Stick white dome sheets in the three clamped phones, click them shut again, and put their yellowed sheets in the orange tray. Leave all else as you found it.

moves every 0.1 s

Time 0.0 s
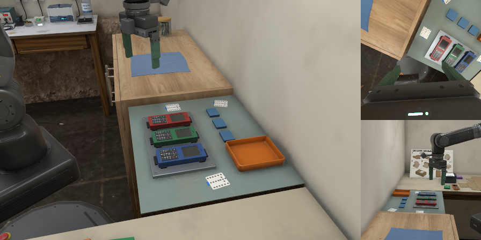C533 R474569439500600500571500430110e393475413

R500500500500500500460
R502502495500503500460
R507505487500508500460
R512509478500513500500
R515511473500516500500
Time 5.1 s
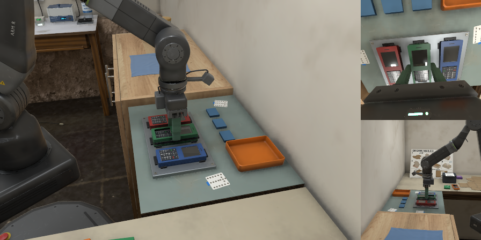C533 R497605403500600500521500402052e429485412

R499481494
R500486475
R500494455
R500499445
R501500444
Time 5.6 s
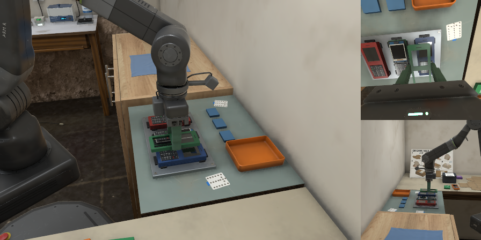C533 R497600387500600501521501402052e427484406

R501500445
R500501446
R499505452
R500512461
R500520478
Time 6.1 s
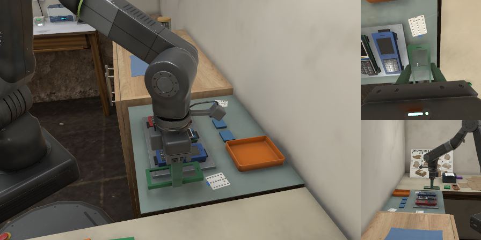C533 R498604359500600500522500402052e433487394

R500523493
R499520500
R499514501
R499507501
hold
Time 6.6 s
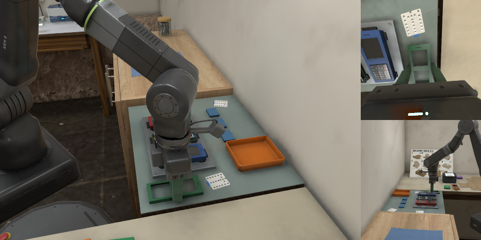C533 R498612359500600500522500402052e438491392

hold
hold
R500499500500500500510
R500499500500500500509
hold
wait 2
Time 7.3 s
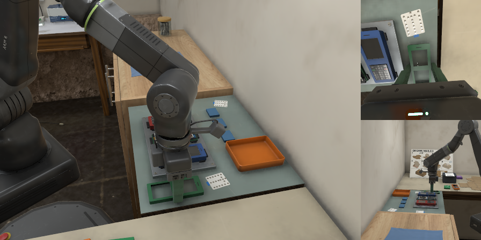C533 R498612359500600500522500402055e438491392

hold
hold
hold
R499491501
R498483503
R496479514
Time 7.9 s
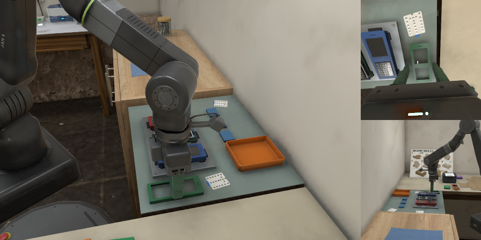C533 R498608360500600500521500402061e436489393

R494481527
R492488538
R491496543500500500490
R491500546
R491499547
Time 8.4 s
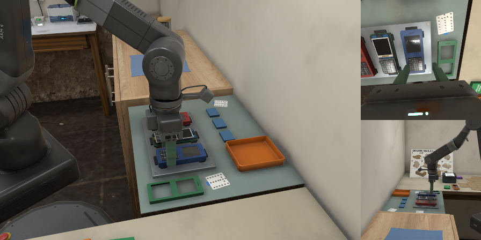C533 R494604381500600499521499402061e428484403

R490499547
R490499545
R492500539
R493500532
R496499518
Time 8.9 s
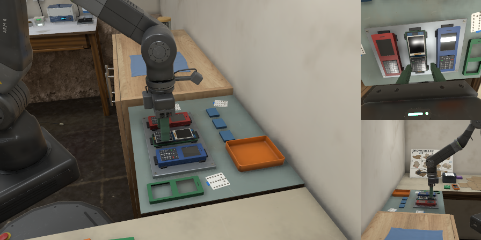C533 R490604401500600499521499402051e423482411

R498499506
hold
hold
hold
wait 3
R499504501
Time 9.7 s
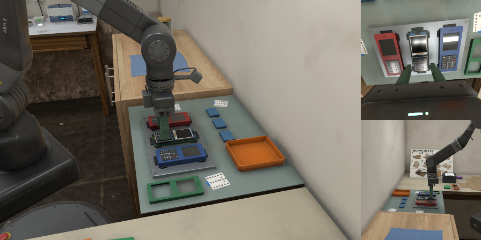C533 R490604402500600500522500402051e422482411

R499508501
R500508501
R500506500
hold
R499501500
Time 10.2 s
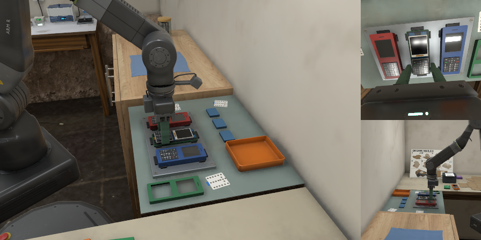C533 R490607402500600500522500402051e425483412

hold
R499500500500500500486
hold
hold
R499499500
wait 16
R499499500500500500510
R499499500500500500509
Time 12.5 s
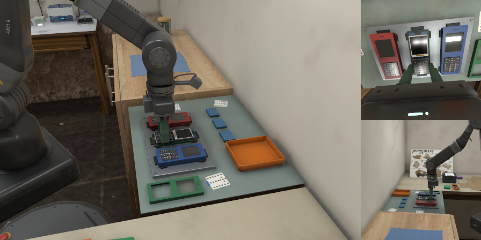C533 R490607402500600500521500402041e425483412

hold
hold
hold
hold
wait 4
R500497500
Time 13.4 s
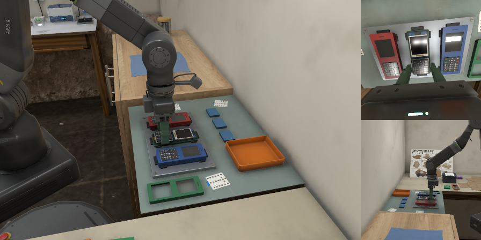C533 R490607402500600500522500402050e425483412

R500493500
R499491500
R499491501
R499494501
hold
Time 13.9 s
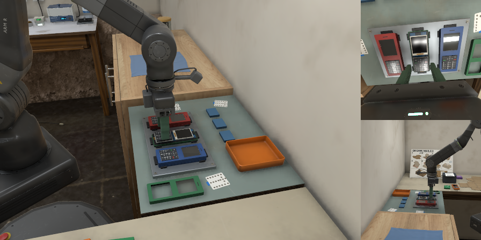C533 R490604402500600500521500402050e423482412

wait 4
R499503500
R499507499
R499508499
R499507500
R499504501500500499500
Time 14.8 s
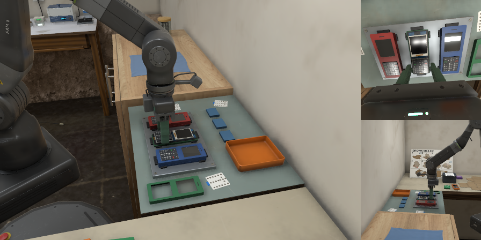C533 R490607401500600500521500402050e425483412

hold
hold
R500499500500500500486
hold
hold
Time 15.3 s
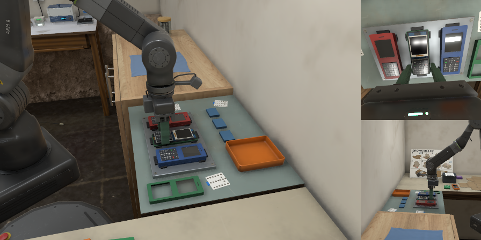C533 R490607402500600500521500402050e425483412

hold
hold
hold
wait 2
R499494500
R501489501
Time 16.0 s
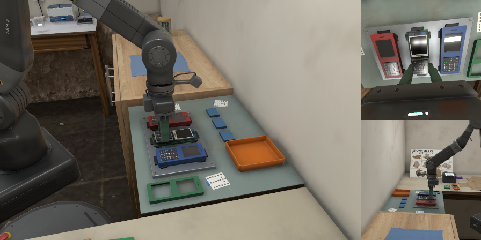C533 R490606401500600500521500402040e424483412

R513487502
R528490504
R541495506
R547498507
R550499507
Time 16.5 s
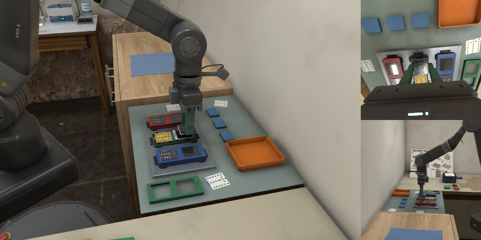C533 R508603404500600500522500402040e433487413

R550499507
R550499507
R548501507
R537509506
R523517504
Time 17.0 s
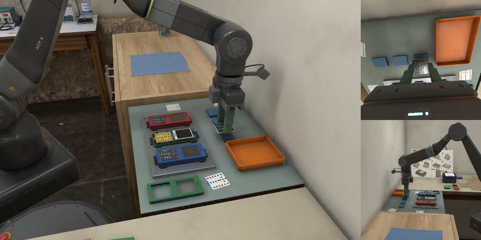C533 R532605408500600500522500402040e451499415

R510518501
R502513500
R498507500
hold
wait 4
R499498499
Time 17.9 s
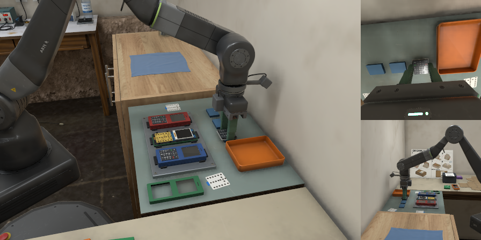C533 R534611408500600500522500402040e455502416

hold
hold
hold
R499499500500500500510
R499499500500500500508
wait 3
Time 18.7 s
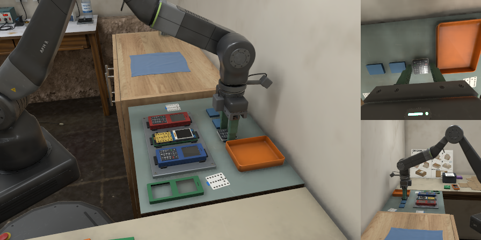C533 R534610408500600500521500402048e455502415

hold
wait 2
R499493500
R496486499
R484482498
R469484496
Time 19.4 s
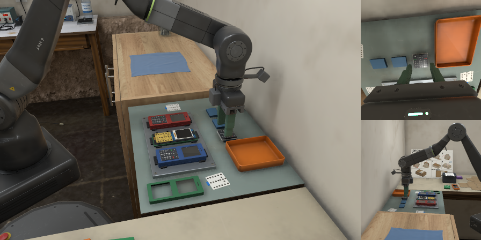C533 R530605407500600500521500402048e452499415

R457489495
R451496493
R448499493
R447499493
R447499493
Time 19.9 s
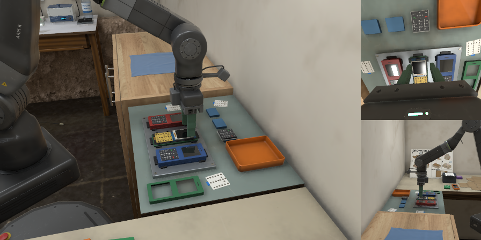C533 R506603404501600500521500402048e434487413

R450500493
R462505495
R476510498
R489512500
R496509500
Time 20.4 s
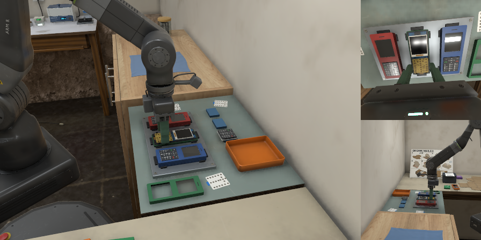C533 R490607401500600500521500402048e425483412

R499505500
hold
hold
R499499500500500500491
hold
hold
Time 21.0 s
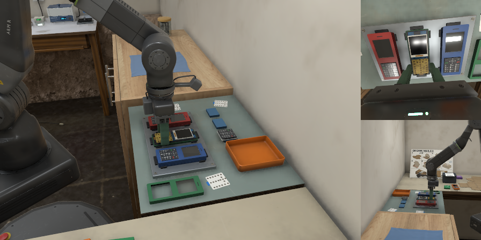C533 R489608402500600500521500402042e426483412

hold
hold
hold
R499495500
R501491500
R510486497
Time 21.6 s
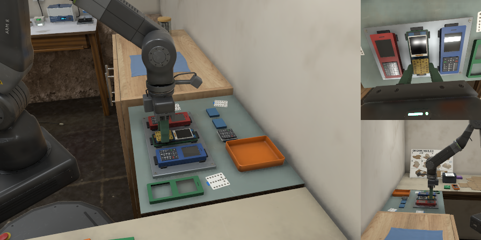C533 R490606401500600500521500402042e425483412

R522485494
R537489490
R547496488
R552500487
R552500486
